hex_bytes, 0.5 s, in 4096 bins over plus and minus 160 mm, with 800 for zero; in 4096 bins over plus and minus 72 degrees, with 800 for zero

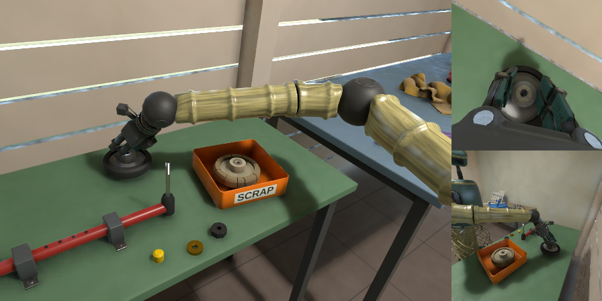R -242 552 828, -52 76 39, 61 0 79, 46. Camera 628, 5 54 84, 100 -9 0

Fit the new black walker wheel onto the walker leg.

87F804751800800800ACC
